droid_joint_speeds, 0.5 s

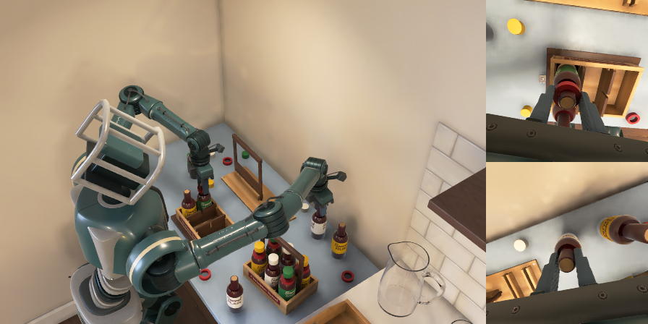R joints 101 13 -117 48 -72 72 -142, 655 -156 134, 18 -2 -98, -13 -99 0, 24. L joints 109 45 -107 122 100 -80 66, 373 156 146, 0 0 -100, -13 -99 0, 38. Torso joints 355. Base. Camera -226 -1058 1440, 40 63 -66, 84 -55 -2

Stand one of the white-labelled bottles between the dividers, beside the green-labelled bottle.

[0.00, 0.01, 0.00, 0.01, 0.00, -0.01, 0.01, 0.88, -0.06, 0.00, -0.04, 0.01, -0.08, 0.05, 0.02, 0.68, 0.000, 0.000, 0.000, 0.000]
